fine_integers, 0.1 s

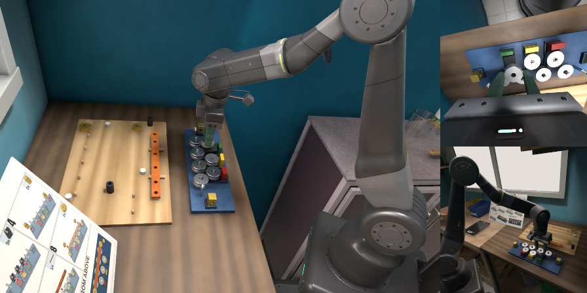R 539 -130 936, 0 0 -100, -43 90 0, 39. Base. Camera 335 555 1509, 18 -75 -64, -92 -36 17
53942,-13039,93586,-6972,30614,23,3883,0,0,0

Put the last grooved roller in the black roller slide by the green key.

56484,-8822,95085,-7587,30472,23,2897,4,-2,1
